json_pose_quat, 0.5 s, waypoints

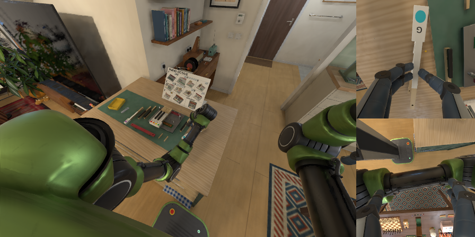R 270 -207 1447, 0 0 -100, 100 0 0, 126, tips 0 -75 146, 12 74 147, -12 74 147. L 593 192 991, 1 0 -100, 34 94 0, 8, tips 0 13 145, 12 -11 147, -12 -11 147. Base. Head 30 48. Camera 103 39 1663, 58 33 -75, 50 -87 0
{"right": {"position": [0.270, -0.207, 1.447], "rotation": [0.001, -0.707, -0.707, 0.001], "gripper": 0.126, "thumb": [0.000, -0.075, 0.146], "index": [0.012, 0.074, 0.147], "middle": [-0.012, 0.074, 0.147]}, "left": {"position": [0.593, 0.192, 0.991], "rotation": [0.007, 0.174, 0.985, 0.001], "gripper": 0.008, "thumb": [0.000, 0.013, 0.145], "index": [0.012, -0.011, 0.147], "middle": [-0.012, -0.011, 0.147]}, "base": [0.000, 0.000, 0.000], "head": [0.523, 0.838]}

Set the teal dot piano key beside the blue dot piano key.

{"right": {"rotation": [0.000, -0.707, -0.707, 0.000]}, "left": {"position": [0.586, 0.144, 0.927], "rotation": [0.006, 0.207, 0.978, -0.005], "gripper": 0.000, "thumb": [0.000, 0.006, 0.142], "index": [0.012, -0.004, 0.144], "middle": [-0.012, -0.005, 0.144]}}
